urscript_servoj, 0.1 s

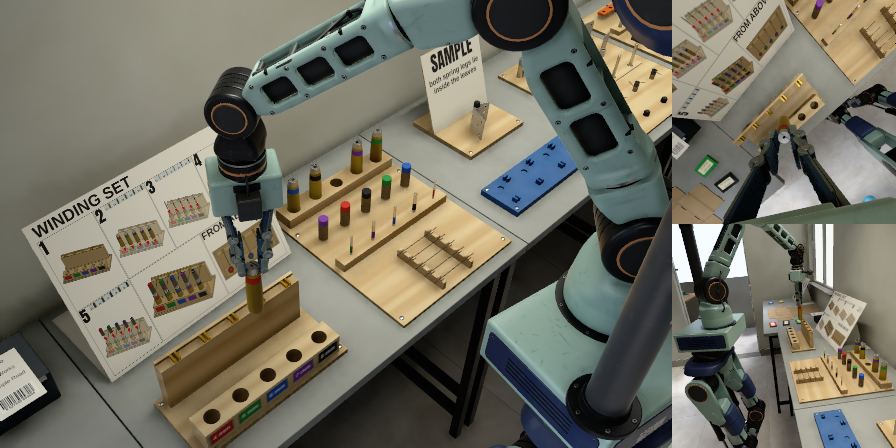R joints -49 29 -2 96 1 54 66, 377 378 258, 1 1 -100, -33 -94 -1, 19. Torso joints 428. Base. Camera -303 677 1049, 60 -39 -70, -54 -84 1
servoj([-0.8495, 0.5102, -0.0298, 1.6774, 0.0186, 0.9457, 1.1487])
rq_move(220)
set_torso([0.428])
set_base([0.000, 0.000, 0.0000])

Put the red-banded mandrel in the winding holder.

servoj([-0.9413, 0.5547, -0.0281, 1.6143, 0.0277, 0.9557, 1.2989])
rq_move(255)
